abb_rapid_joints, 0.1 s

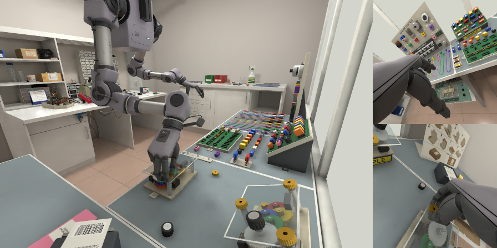R joints -3 12 89 -24 -94 103, 351 -455 85, 1 1 -100, -23 -97 -1, 18, tips 15 31 125, 22 64 125, 5 63 125, -12 42 56, -28 39 51. L joints -46 20 133 -4 -36 23, 289 321 189, 24 0 -97, -97 0 -24, 96, tips 15 12 123, 26 -105 124, 5 -106 125, -16 -106 122, -40 -102 103. Torso joints 575. Base. Camera 503 -867 391, -22 92 -31, 97 22 -1
T_ROB_R: MoveAbsJ [-3.3,11.8,88.8,-23.6,-93.8,103.5], vmax, fine, tool0;
T_ROB_R: g_MoveTo 17.5;
T_ROB_R: Set_thumb [14.7,30.8,124.6];
T_ROB_R: Set_index [21.9,63.5,125.5];
T_ROB_R: Set_middle [5.0,63.1,124.8];
T_ROB_R: Set_ring [-11.7,42.0,55.7];
T_ROB_R: Set_little [-27.5,39.1,51.1];
T_ROB_L: MoveAbsJ [-46.3,20.3,132.6,-4.2,-35.8,23.3], vmax, fine, tool0;
T_ROB_L: g_MoveTo 96.0;
T_ROB_L: Set_thumb [15.0,12.0,123.1];
T_ROB_L: Set_index [25.9,-105.4,124.4];
T_ROB_L: Set_middle [5.0,-106.2,125.3];
T_ROB_L: Set_ring [-16.1,-106.3,121.7];
T_ROB_L: Set_little [-39.7,-102.0,103.2];
Set_torso [575.0];
Set_base [0.0,0.0,0.0];

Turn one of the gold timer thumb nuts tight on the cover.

T_ROB_R: MoveAbsJ [4.7,12.0,80.7,-18.2,-106.7,122.5], vmax, fine, tool0;
T_ROB_R: g_MoveTo 2.7;
T_ROB_R: Set_thumb [18.7,51.8,117.5];
T_ROB_R: Set_index [21.0,52.9,122.2];
T_ROB_R: Set_middle [5.0,54.8,121.0];
T_ROB_R: Set_ring [-11.6,42.0,55.6];
T_ROB_R: Set_little [-27.3,39.2,51.0];
T_ROB_L: MoveAbsJ [-46.2,20.2,132.6,-4.0,-36.0,23.1], vmax, fine, tool0;
Set_base [0.1,-0.1,0.0];
